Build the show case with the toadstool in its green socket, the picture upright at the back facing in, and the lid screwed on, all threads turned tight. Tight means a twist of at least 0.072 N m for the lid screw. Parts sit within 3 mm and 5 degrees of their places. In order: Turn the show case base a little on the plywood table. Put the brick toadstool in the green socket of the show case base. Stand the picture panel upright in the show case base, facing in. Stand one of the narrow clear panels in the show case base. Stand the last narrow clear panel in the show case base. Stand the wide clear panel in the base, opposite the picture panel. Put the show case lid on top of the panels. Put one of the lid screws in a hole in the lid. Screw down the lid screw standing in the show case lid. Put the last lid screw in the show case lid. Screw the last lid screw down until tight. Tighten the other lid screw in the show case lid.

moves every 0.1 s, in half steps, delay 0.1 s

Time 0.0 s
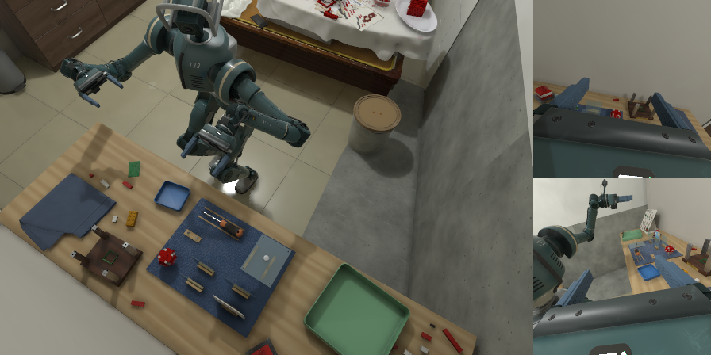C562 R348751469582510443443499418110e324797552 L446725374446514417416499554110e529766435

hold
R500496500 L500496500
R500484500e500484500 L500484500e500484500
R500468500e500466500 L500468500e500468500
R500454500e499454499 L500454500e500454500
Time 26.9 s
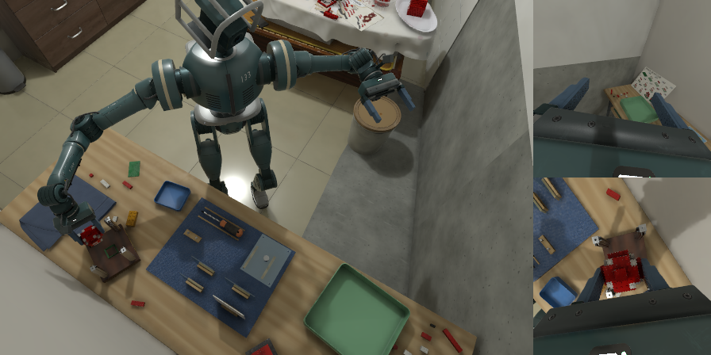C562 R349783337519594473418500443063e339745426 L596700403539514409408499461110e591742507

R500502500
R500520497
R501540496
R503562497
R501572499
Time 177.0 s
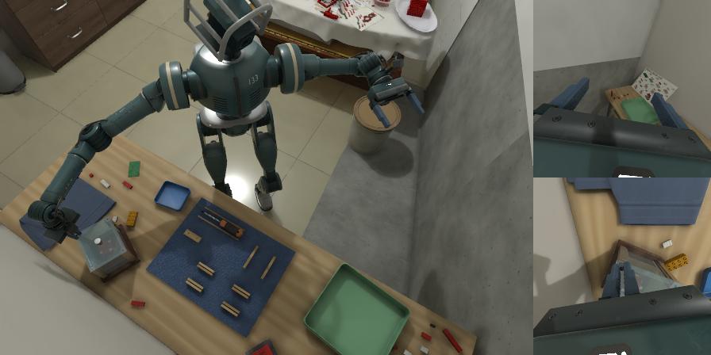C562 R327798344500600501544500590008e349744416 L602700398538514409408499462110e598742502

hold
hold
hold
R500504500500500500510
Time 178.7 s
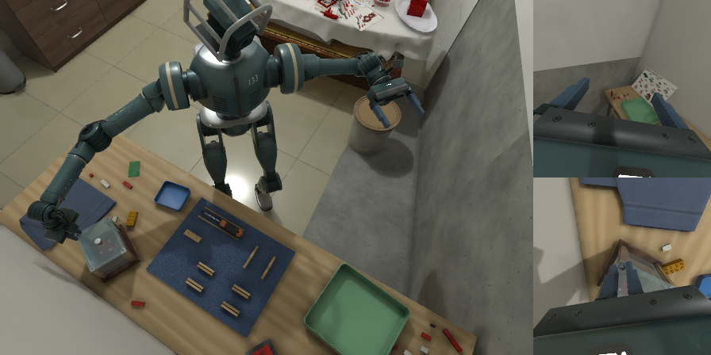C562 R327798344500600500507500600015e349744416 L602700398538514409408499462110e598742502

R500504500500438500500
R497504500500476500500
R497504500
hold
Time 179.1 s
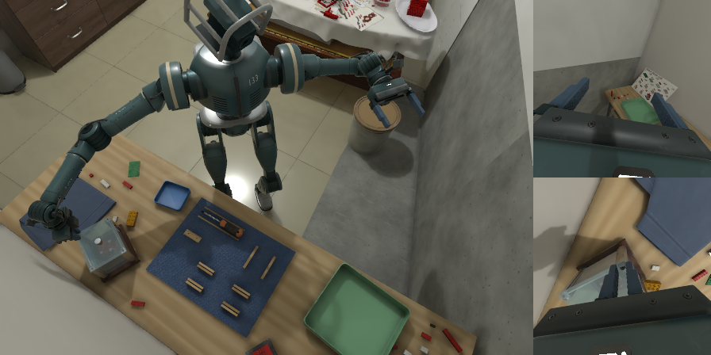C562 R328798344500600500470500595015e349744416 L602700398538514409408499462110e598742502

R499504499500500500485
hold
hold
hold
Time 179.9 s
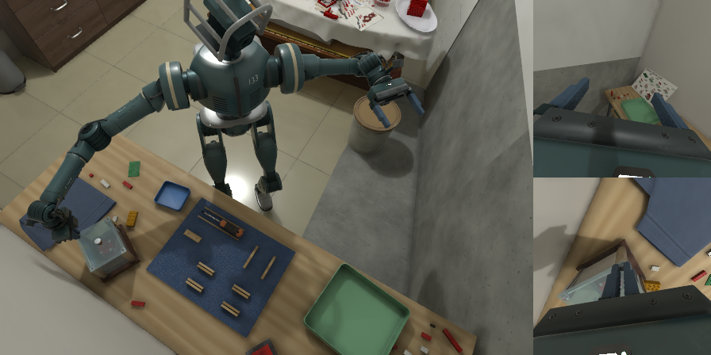C562 R327798344500600500472500596008e349744416 L602700398538514409408499462110e598742502

R501504499500546500500
R501504499500558500500
R500504500500560500500
R500504500500560500500
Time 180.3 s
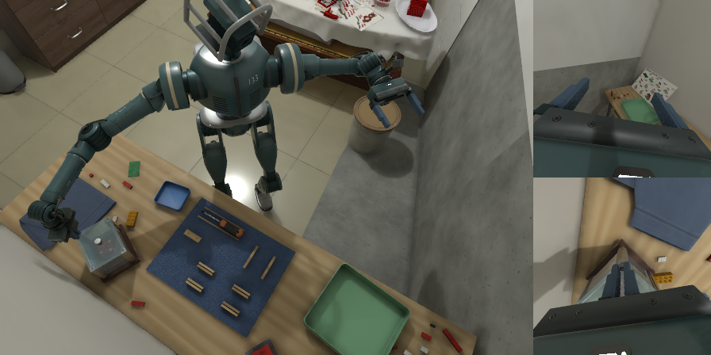C562 R327798344500600500509500600008e349744416 L602700398538514409408499462110e598742502

R501504499500560500500
R501504499500560500500
R501504499500558500500
R501504499500538500500
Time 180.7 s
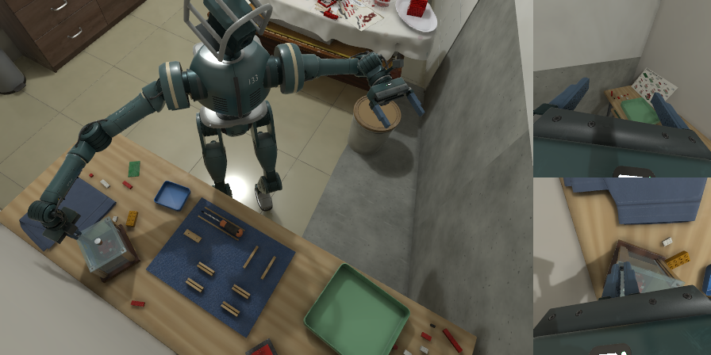C562 R327798344500600501548500588008e349744416 L602700398538514409408499462110e598742502

hold
hold
R501504499499502499510
R501504499499502499507
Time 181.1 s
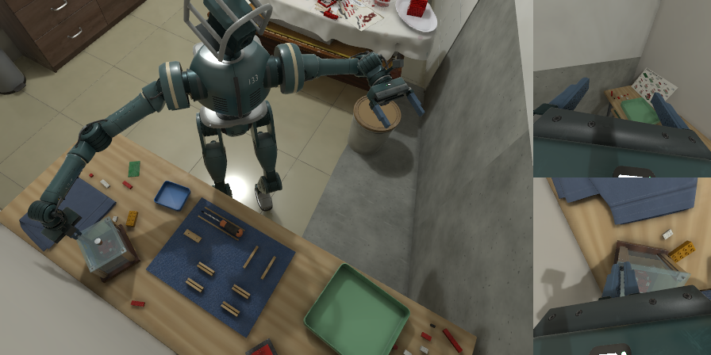C562 R327798344500600500554500584010e349744416 L602700398538514409408499462110e598742502

R500504500500500500500
hold
hold
hold
R500502500500490500500
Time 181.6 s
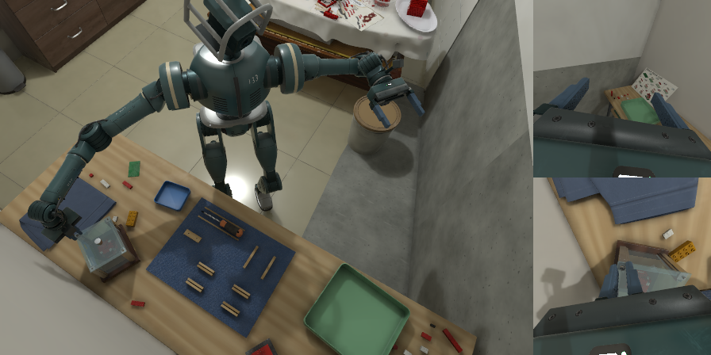C562 R327798344500600500553500585015e349744416 L602700398538514409408499462110e598742502

R500500500500474500500
R500500500500442500500
R500500500500414500500
R500502500500400500500
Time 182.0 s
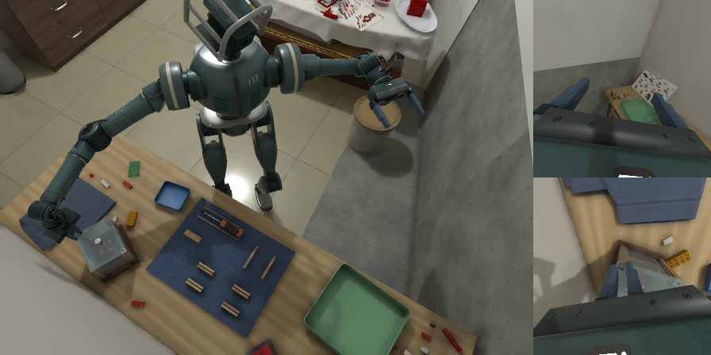C562 R327798344500600500526500597015e349744416 L602700398538514409408499462110e598742502

R500504500499402501500
R500504500499438501500
R499504499500476500500
hold
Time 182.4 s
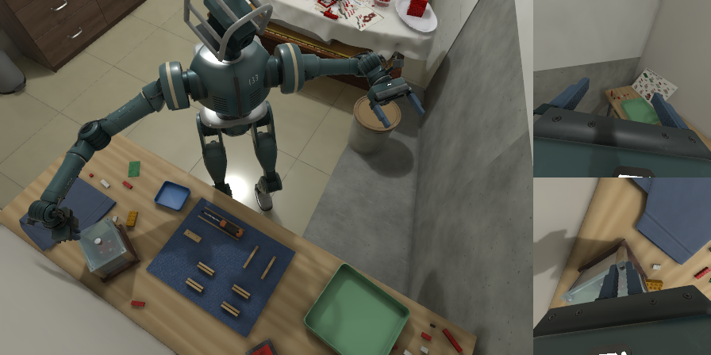C562 R328798344500600500471500596015e349743416 L602700398538514409408499462110e598742502

hold
R497504500500502500485
hold
hold
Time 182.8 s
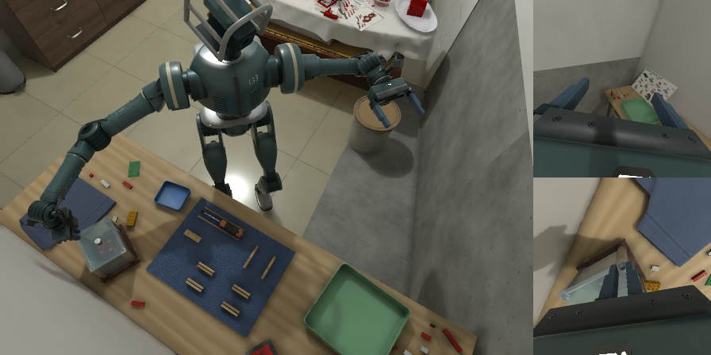C562 R327798344500600500470500595009e349743416 L602700398538514409408499462110e598742502

hold
hold
R500504500501502501500
R500504500501508501500
R500504500500528500500
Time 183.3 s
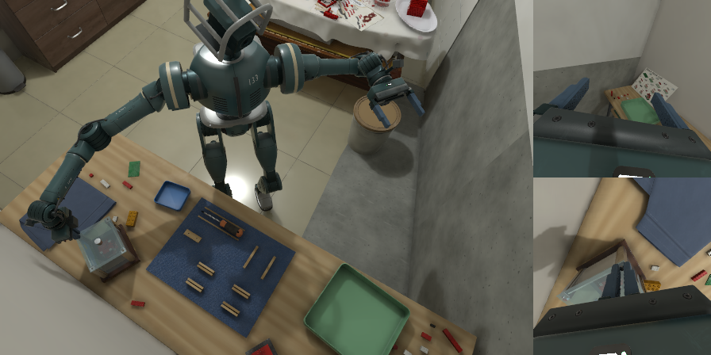C562 R327798344500600501472499596008e349743416 L602700398538514409408499462110e598742502

R500504500500548500500
R500504500500558500500
R500504500500560500500
R500504500500560500500
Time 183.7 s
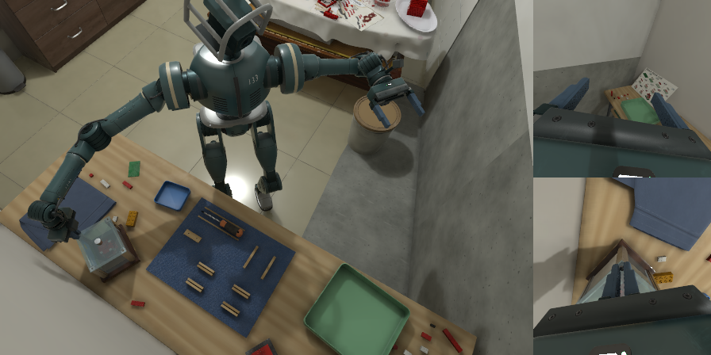C562 R327798344500600500509500600008e349744416 L602700398538514409408499462110e598742502

R500504500500560500500e503510497
R500504500500560500500
R500504500500556500500
R500504500500538500500
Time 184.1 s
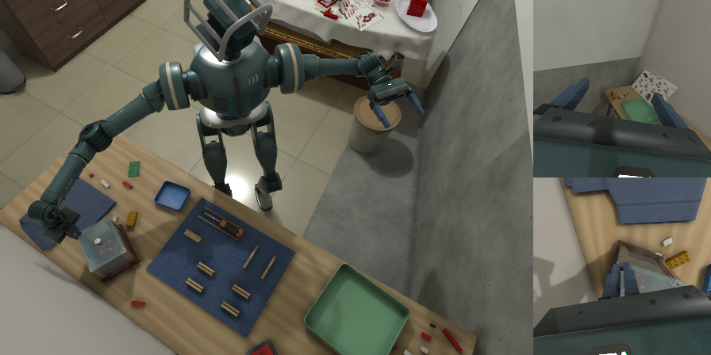C562 R327798344500600500548500588008e349745416 L602700398538514409408499462110e598742502

hold
hold
hold
R500504500500502500510
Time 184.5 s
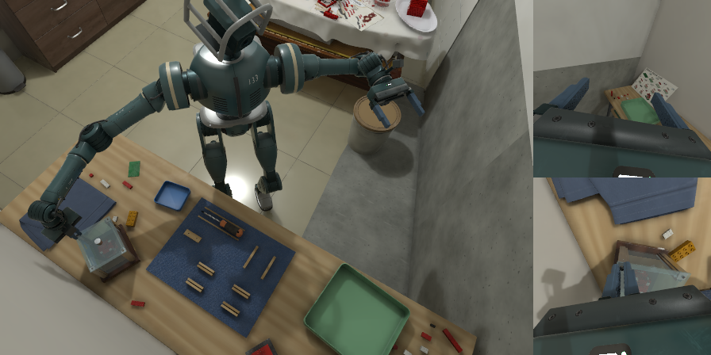C562 R327798344500600500554500584008e349745416 L602700398538514409408499462110e598742502

R500504500500502500507
hold
hold
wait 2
R501502499500488500500
